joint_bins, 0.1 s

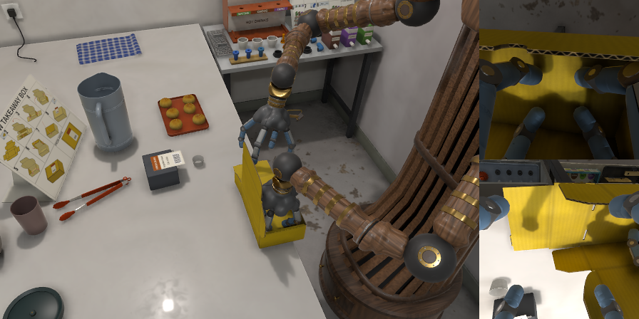R joints 69 65 -105 127 53 -74 12, 575 -194 865, 27 23 -93, 60 71 35, 149, tips 0 -84 179, 84 0 179, 0 84 179, -84 0 179. L joints 39 52 -94 102 55 -86 19, 604 31 775, 2 -15 -99, -72 68 -12, 58, tips 0 38 178, 40 0 178, 0 -39 179, -39 1 179. Torso joints 348. Base. Camera 919 797 1836, -18 -70 -69, -97 25 0

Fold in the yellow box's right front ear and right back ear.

124 124 127 130 114 119 146 190 128 130 128 129 128 128 128 128 128 128 128 128 128 128 128 128 128 128 128 101 128 128 128 128 128 128 128 128 128 127 127 127 128 128 128 128
